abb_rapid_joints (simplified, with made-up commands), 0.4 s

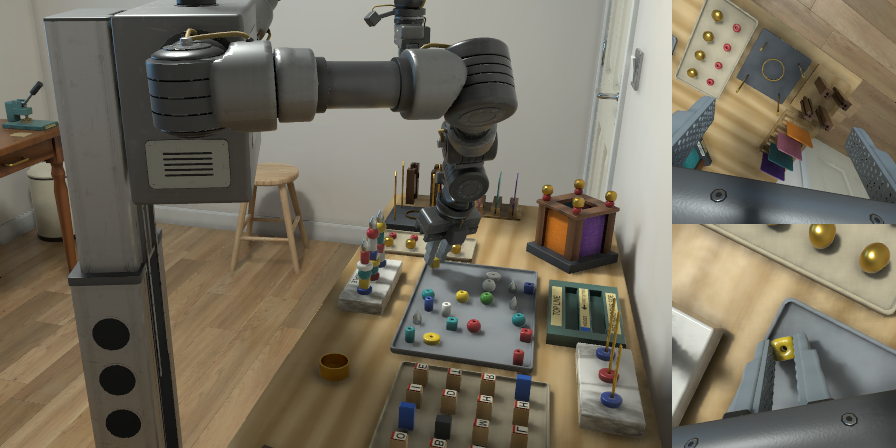R joints 92 -3 -124 85 -33 12 -107, 469 89 37, -14 38 -91, 94 34 0, 17. L joints -32 136 39 116 -70 32 149, 448 380 333, 0 0 -100, 0 100 0, 110. Torso joints 747. Camera 200 -1146 592, 6 93 -36, 100 -6 0
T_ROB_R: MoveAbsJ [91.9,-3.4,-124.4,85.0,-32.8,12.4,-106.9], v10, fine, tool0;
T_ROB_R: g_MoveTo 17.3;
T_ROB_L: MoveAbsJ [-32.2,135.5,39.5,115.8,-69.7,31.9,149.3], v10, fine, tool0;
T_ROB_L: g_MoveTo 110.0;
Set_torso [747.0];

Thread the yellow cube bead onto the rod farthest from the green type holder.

T_ROB_R: MoveAbsJ [95.4,5.5,-121.8,94.9,-34.3,5.6,-96.3], v150, fine, tool0;
T_ROB_R: g_MoveTo 11.4;
T_ROB_L: MoveAbsJ [-32.3,135.5,39.5,115.8,-69.7,31.8,149.3], v10, fine, tool0;
